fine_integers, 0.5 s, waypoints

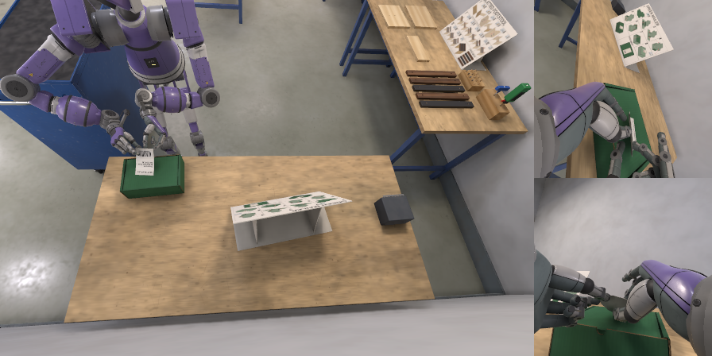R 454 -117 135, 67 60 -45, 65 -17 74, 38, tips 15 26 124, 24 104 125, 6 52 126, -10 40 66. L 447 -71 136, 82 -53 -21, -42 -81 41, 5, tips 15 -32 124, 16 -61 125, 6 -44 74, -10 -40 66. Base. Camera 1120 183 1039, -41 19 -89, 28 96 8
45356,-11718,13535,16842,19378,15760,3765,1524,2562,12433,2378,10405,12490,596,5249,12560,-1003,4027,6575,44665,-7117,13642,20569,-1508,14619,475,1499,-3249,12411,1589,-6062,12513,579,-4385,7385,-991,-3977,6591,0,0,0

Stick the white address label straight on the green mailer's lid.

45346,-11727,13543,16844,19380,15760,3099,1537,3166,12434,2420,10413,12534,595,5061,12550,-1004,4026,6584,44703,-7142,13639,20570,-1507,14618,493,1511,-3239,12411,1577,-6065,12514,567,-4398,7389,-993,-3977,6602,3,15,0
